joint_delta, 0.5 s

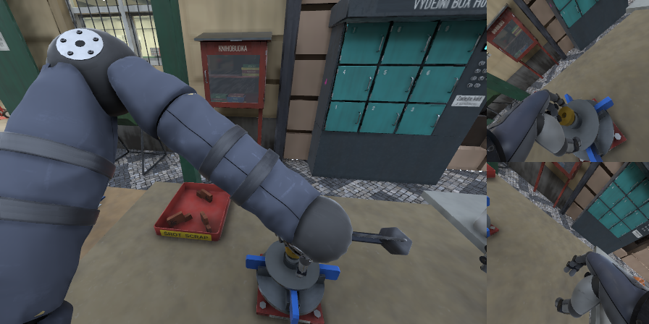R joints 127 84 -108 126 -96 72 -146, 451 -330 1011, 0 -1 -100, 99 17 0, 52, tips 15 13 124, 24 80 126, 7 80 125, -10 40 66, -21 39 59. L joints 134 12 -114 125 85 -73 120, 417 8 975, 0 0 -100, -98 -18 0, 41, tips 15 -11 124, 14 -91 125, 6 -43 74, -10 -39 65, -21 -39 59. Torso joints 603. Base. Camera 137 32 1341, 82 30 -48, 34 -94 0

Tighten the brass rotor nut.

R501498501501500501503501t500500500i500500500m500501500r500501500l500500500 L513475524525522492543493t500500500i502515500m500499500r500499501l500500500 B500500500
